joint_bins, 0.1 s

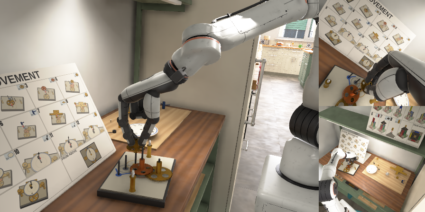R joints -46 -1 113 -51 49 50, 507 358 100, 3 -1 -100, 99 10 2, 3, tips 21 53 177, 34 77 178, 9 78 179, -14 58 87, -30 56 79. Torso joints 392. Camera 185 929 390, 40 -87 -29, -90 -44 7

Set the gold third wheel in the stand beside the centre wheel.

128 130 130 126 124 134 0 128 128 128 128 128 128 128 128 128 128 128 128 128 128 128 128
